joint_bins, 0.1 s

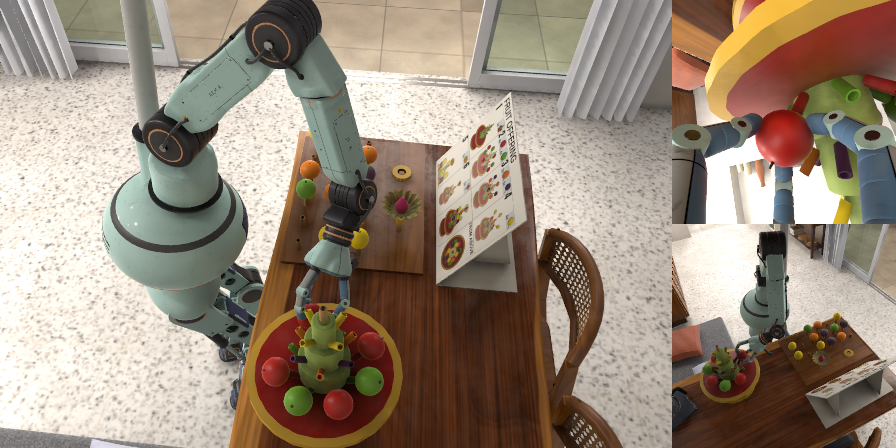R joints 41 30 128 -73 50 114, 134 -400 950, -54 -57 -62, 18 -79 58, 43, tips 0 -30 146, 26 15 145, -25 14 146. Torso joints 291. Base. Camera -29 -1016 1997, 21 60 -77, 95 -32 1

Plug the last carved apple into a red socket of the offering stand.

129 129 127 127 128 128 51 128 128 128 128 128 128 128 128 128 128 128 128 128
